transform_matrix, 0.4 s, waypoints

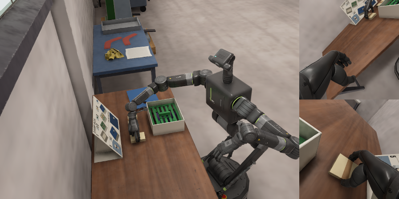R 617 -186 26, 0 0 -100, 27 96 0, 69, tips 15 6 125, 24 89 126, 7 89 125, -10 41 60, -21 41 55. L 310 388 214, 0 0 -100, -90 44 0, 40, tips 15 -19 125, 21 -74 125, 4 -75 125, -12 -75 121, -28 -76 109. Base. Camera 1015 1189 1356, -29 -76 -58, -91 40 -7
right matrix: -0.962 0.272 -0.003 0.617 0.272 0.962 0.004 -0.186 0.004 0.003 -1.000 0.026; gripper: 0.069; thumb: 0.015 0.006 0.125; index: 0.024 0.089 0.126; middle: 0.007 0.089 0.125; ring: -0.010 0.041 0.060; little: -0.021 0.041 0.055
left matrix: -0.438 -0.899 -0.003 0.310 -0.899 0.438 -0.003 0.388 0.004 0.001 -1.000 0.214; gripper: 0.040; thumb: 0.015 -0.019 0.125; index: 0.021 -0.074 0.125; middle: 0.004 -0.075 0.125; ring: -0.012 -0.075 0.121; little: -0.028 -0.076 0.109
base: 0.000 0.000 0.000

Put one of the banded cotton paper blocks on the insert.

right matrix: -0.962 0.273 -0.003 0.617 0.273 0.962 0.004 -0.186 0.004 0.003 -1.000 0.076; gripper: 0.054; thumb: 0.016 0.028 0.123; index: 0.023 0.078 0.125; middle: 0.007 0.078 0.124; ring: -0.010 0.042 0.057; little: -0.021 0.041 0.052
left matrix: -0.438 -0.899 -0.002 0.310 -0.899 0.438 -0.003 0.388 0.004 0.000 -1.000 0.214; thumb: 0.015 -0.019 0.124; index: 0.021 -0.075 0.125
